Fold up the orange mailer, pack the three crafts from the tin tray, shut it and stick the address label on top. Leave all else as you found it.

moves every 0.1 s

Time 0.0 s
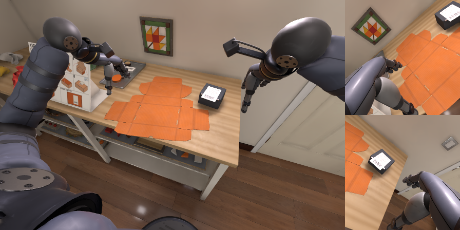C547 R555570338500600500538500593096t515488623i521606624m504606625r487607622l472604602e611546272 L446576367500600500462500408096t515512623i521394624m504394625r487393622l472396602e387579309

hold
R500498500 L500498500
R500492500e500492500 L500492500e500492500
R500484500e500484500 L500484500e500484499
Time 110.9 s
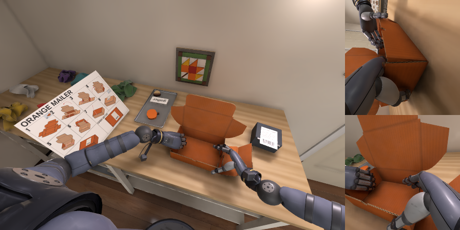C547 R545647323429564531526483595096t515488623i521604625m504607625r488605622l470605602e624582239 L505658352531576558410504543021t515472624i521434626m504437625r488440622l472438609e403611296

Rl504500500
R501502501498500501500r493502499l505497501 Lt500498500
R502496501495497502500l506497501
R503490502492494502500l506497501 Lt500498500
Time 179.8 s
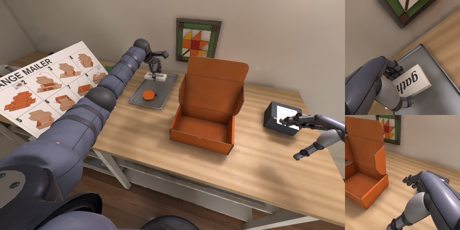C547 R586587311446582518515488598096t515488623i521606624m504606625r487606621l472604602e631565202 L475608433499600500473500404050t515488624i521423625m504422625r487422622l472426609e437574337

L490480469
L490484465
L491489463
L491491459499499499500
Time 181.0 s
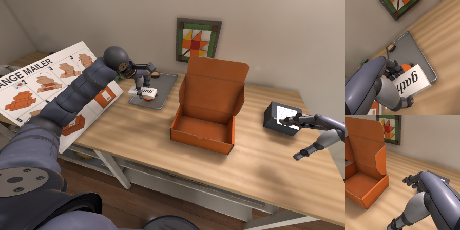C547 R586587311446582518515488598096t515488623i521606624m504606625r487606621l472604602e631565202 L466596378500600500476500403050t515488624i521423625m504422625r487421622l472426609e398584317

L508497450499498500500e490496492
L513497452499498500500
L517497455499497500500
L521498460499497500500e512499511
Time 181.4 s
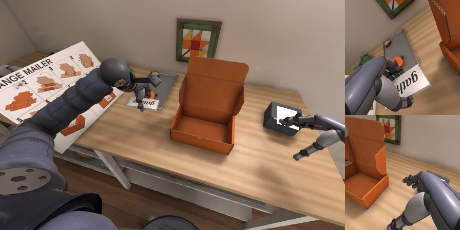C547 R586587311446582518515488598096t515488623i521606624m504606625r487606621l472604602e631565202 L470594357500600501480501402050t515488624i521423625m504422625r487421622l472426609e396585315

L526498465499497500500e517492518
L534497470499496500500e530490527
L542498474499496500500e542488533
L547498477499496500500e546475536
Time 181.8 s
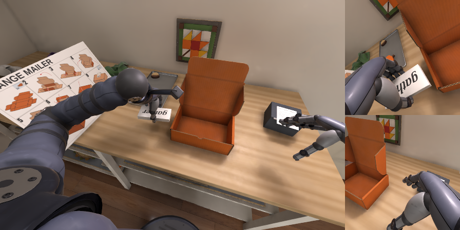C547 R586587311446582518515488598096t515488623i521606624m504606625r487606621l472604602e631565202 L485594343500600500486500401050t515488624i521423625m504422625r487421622l472426609e409581326

L548498480500495500500e546462535
L545499487500496500500e545464527
L542502495499497500500e543476518
L541504503499498500500e541483512
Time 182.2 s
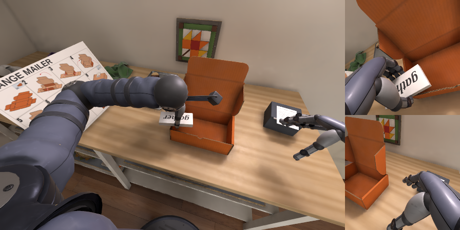C547 R586587311446582518515488598096t515488623i521606624m504606625r487606621l472604602e631565202 L505594338500600500492500400050t515488624i521423625m504422625r487421622l472426609e429567338

L539506508500498500500e536480509
L534507511e525478507
L527510512500499499500e518478504
L517523511e511491501
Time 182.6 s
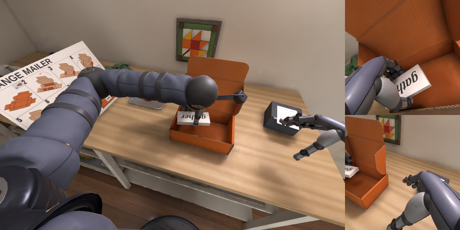C547 R586587311446582518515488598096t515488623i521606624m504606625r487606621l472604602e631565202 L520597342499600500495500400050t515488624i521423625m504422625r487421622l472426609e442557341

L509535509e505509499
L504540505e502518498
L501537502e498518498
L499531500
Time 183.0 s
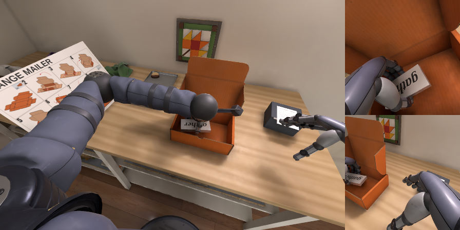C547 R586587311446582518515488598096t515488623i521606624m504606625r487606621l472604602e631565202 L523613344500600499495499400050t515488624i521423625m504422625r487421622l472426609e443563340

L499525499
L500516499
L500510500t501485498i499509499r501502500
L500506500
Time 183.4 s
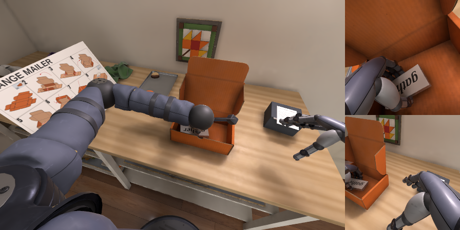C547 R586587311446582518515488598096t515488623i521606624m504606625r487606621l472604602e631565202 L523621344500600500495500400050t515488624i521423625m504422625r487421622l472426609e443568339

L500504500
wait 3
Lt500492500i500504500m500502500r500501500
Lt500499500i500499500m500500501r500499500
Lt500501500i500498500m500498500r500498500l500498500
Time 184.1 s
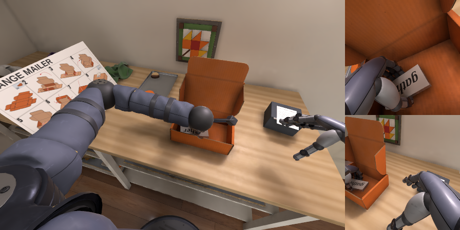C547 R586587311446582518515488598096t515488623i521606624m504606625r487606621l472604602e631565202 L523622344500600500495500400052t515489624i520422625m503422625r488421622l472426609e443568339

Lt500502500i500497500m500497500r500497500l500497500
Lt500503500i500496500m500495500r500496500l500495500
Lt500504500i500493500m500494500r500494500l501493500
Li500492500m500494500l501492500
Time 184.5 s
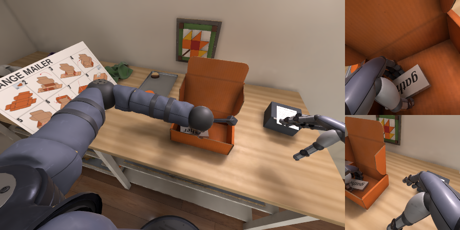C547 R586587311446582518515488598096t515488623i521606624m504606625r487606621l472604602e631565202 L523622344500600500495500400060t515493624i520418625m503417625r488416622l473419610e443568339

Lt500501500i501493500m501494500
L499501500t500499500i501495500l500497500
Lm501496501l500497500
hold
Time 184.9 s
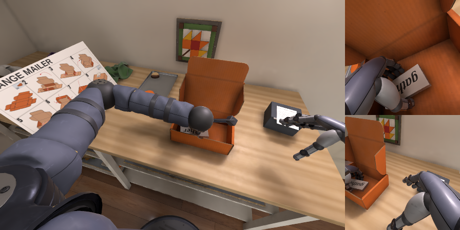C547 R586587311446582518515488598096t515488623i521606624m504606625r487606621l472604602e631565202 L522622344500600500495500400065t515493624i521412625m504414625r488414622l473413610e443568339

Lt500499500m500498501
L500500500i500502500
L500499500i500503500
L500488501m499499501
L500469501e500482503
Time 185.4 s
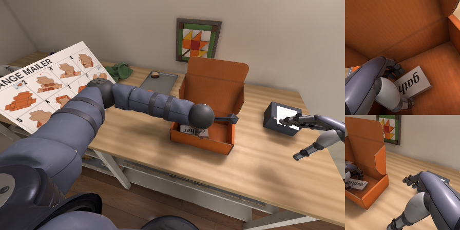C547 R586587311446582518515488598096t515488623i521606624m504606625r487606621l472604602e631565202 L523620344500600500495500400064t515492624i521414625m504412626r488414622l473412610e443567339

L499459498m500502500
L499462496
L497469493e501480502
L496474491e500474502
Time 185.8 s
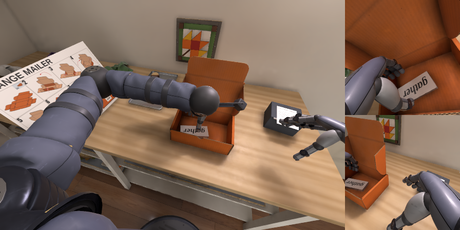C547 R586587311446582518515488598096t515488623i521606624m504606625r487606621l472604602e631565202 L522603342500600500495500400063t515492624i521414625m504414626r488414622l473412610e443558341

Re500501500 L489478487t500508500i500492500m500493499r500492500l499493497e495469501
L476480482500498501500t500516500i500484501m500484500r500483500l499486494e486461498
L463483483500496500500t500518499i500483499m500483500r500485500l499486494e472463495
L454487488500495500500t500511499r500490499l500493497e462469491
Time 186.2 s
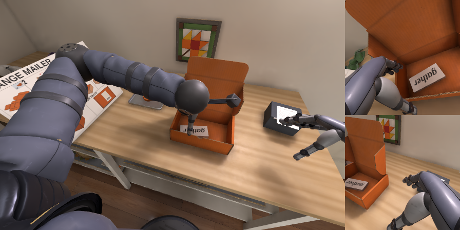C547 R586587311446582518515488598096t515488623i521606624m504606625r487606621l472604602e630565202 L512595336500600500498500400093t515507624i521398626m504400626r488399622l472400604e436543340

L451493497499495500500r500495499l500497498e454483488
L453498509499495501500e450497486
L455501518499496501500e448505482
L455501524500496500500l500500501e447507477
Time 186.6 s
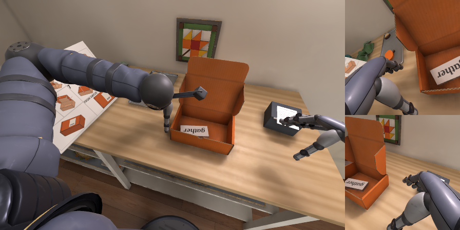C547 R586587311446582518515488598096t515488623i521606624m504606625r487606621l472604602e631565202 L489593340500600500505500400096t515511624i521400626m504396626r488395621l472397603e414539334

L456501526500496500500l501501501
L460501526500496501500l501500500
L466501528500496501500l500499500
L472501531500497500500
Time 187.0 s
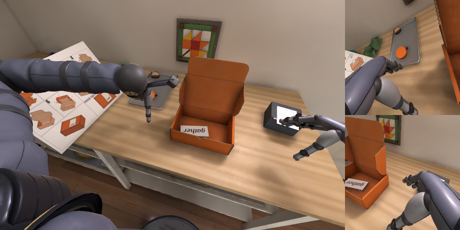C547 R586587311446582518515488598096t515488623i521606624m504606625r487606621l472604602e631565202 L473594353500600499511499401096t515511624i521400626m504396626r488395621l472397603e396543323

L477502536500497500500
L480502542501497500500
L483503546501497500500
L487503548501497500500
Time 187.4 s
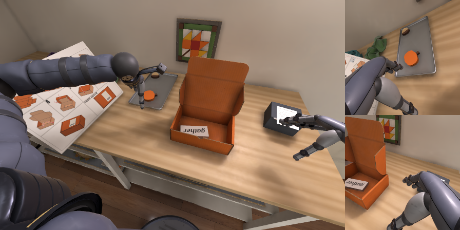C547 R586587311446582518515488598096t515488623i521606624m504606625r487606621l472604602e631565202 L464595372500600499515499401096t515511624i521400626m504396626r488395621l472397603e391546320

L492503547
L497504543500498500500
L501507539
L505512535501498500500
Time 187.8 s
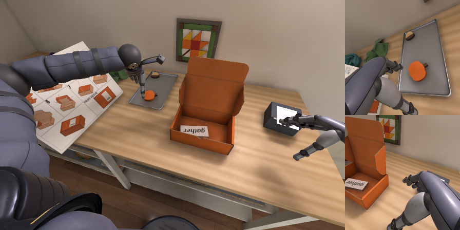C547 R586587311446582518515488598096t515488623i521606624m504606625r487606621l472604602e631565202 L463598390500600499518499402096t515511624i521400626m504396626r488395621l472397603e396547324

L507518532e521502515
L507523531501499500500
L507523529501499500500
L507522524501499500500
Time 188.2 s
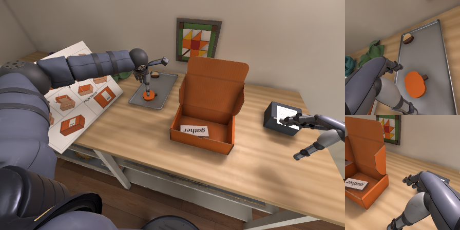C547 R586587311446582518515488598096t515488623i521606624m504606625r487606621l472604602e631565202 L466607403500600499520499402096t515511624i521400626m504396626r488395621l472397603e405549330

L506516517501499500500
L503508507
hold
hold
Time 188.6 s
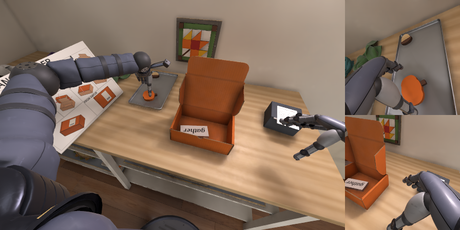C547 R586587311446582518515488598096t515488623i521606624m504606625r487606621l472604602e631565202 L467610406500600500520500402096t515511624i521400626m504396626r488395621l472397603e409551332

hold
L501515500
L501528500
L500526500
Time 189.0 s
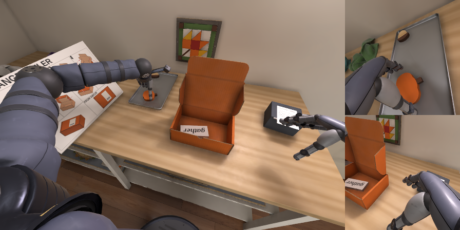C547 R586587311446582518515488598096t515488623i521606624m504606625r487606621l472604602e631565202 L467618406500600500520500402096t515511624i521400626m504396626r488395621l472397603e409553332

L500516500
L500509500
L500506500
hold
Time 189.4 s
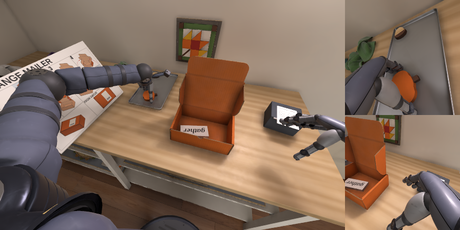C547 R586587311446582518515488598096t515488623i521606624m504606625r487606621l472604602e631565202 L467622407500600500520500402096t515511624i521400626m504396625r488395621l472397603e410556333

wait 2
Lt500494501i500500499m500504500r500505500l500502501
Lt500486501i500508499m500512500r500513500l500508504
Lt500487500i500507499r500513500
Lt500489500i500506499m500512500r500513500
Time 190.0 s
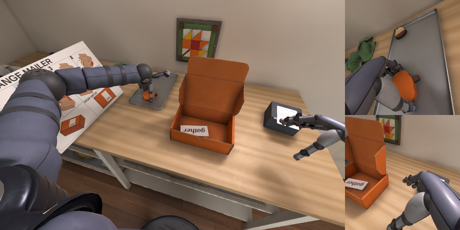C547 R586587311446582518515488598096t515488623i521606624m504606625r487606621l472604602e631565202 L467622407500600500520500402078t515499625i521407626m504404625r488406621l472403606e410556333

Lt500501500i500496499m500512500r500506500l501507503
Lt500496500i500501500m500501500r500502500
Lt500488500i500504500
Lt500480500i500508501m500499500r500501500
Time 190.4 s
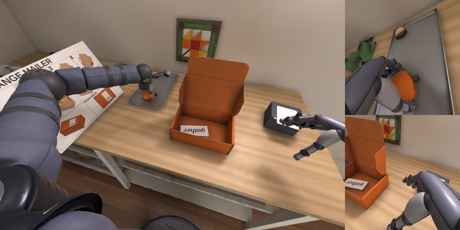C547 R586587311446582518515488598096t515488623i521606624m504606625r487606621l472604602e631565202 L467622407500600500520500402076t516498624i521408625m504406625r488410621l473409609e410556333

Li500507501m500503500r500503500
Li500509501m500506501l500501500
L500500500m500506500
L500496500t499485500e501495501
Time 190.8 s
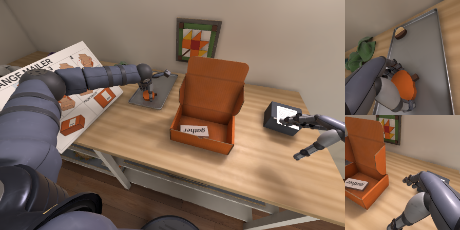C547 R586587311446582518515488598096t515488623i521606624m504606625r487606621l472604602e631565202 L467622407500600500520500402074t516496624i521408626m504405625r488410621l473411609e410556333

L500490500i499508500
L500477500
L500470500
L500479500
